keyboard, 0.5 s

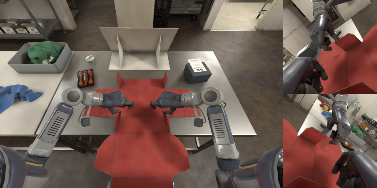R 86 538 277, -30 95 7, -92 -30 23, 29, tips 16 17 107, 16 77 108, 6 44 74, -10 40 66, -21 39 59. L -80 537 279, 31 95 8, -92 32 -22, 28, tips 16 -17 107, 16 -76 107, 6 -44 74, -10 -40 66, -21 -39 60. Base. Head 0 55. Camera 604, 0 82 57, 100 0 0

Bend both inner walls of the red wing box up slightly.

R> d79 f2 w67 k1 q3 l6 L> a79 f3 w65 k2 e2 j6 x1
